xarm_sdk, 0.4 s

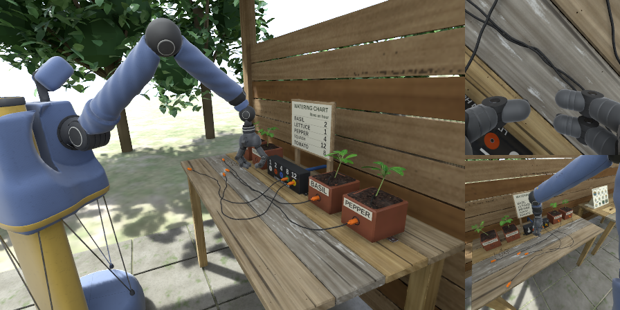R 467 -838 91, -1 -6 -100, 3 100 -6, 26, tips 0 -25 159, 15 23 160, -15 23 160. Base. Camera -627 -1304 524, 85 44 -29, 44 -89 -7
arm.set_servo_cartesian([467.0, -838.4, 91.4, -176.7, -0.4, 178.1])
arm.set_gripper_position(143)
arm.move_thumb(0.0, -24.8, 158.7)
arm.move_index(15.2, 23.0, 160.3)
arm.move_middle(-15.2, 23.5, 160.0)
base.move(0.0, 0.0, 0.0)

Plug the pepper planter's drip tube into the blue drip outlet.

arm.set_servo_cartesian([498.4, -783.7, 92.1, -178.0, 0.0, 194.2])
arm.move_thumb(0.0, -24.7, 158.7)
arm.move_index(15.2, 22.5, 160.6)
arm.move_middle(-15.2, 24.0, 159.9)
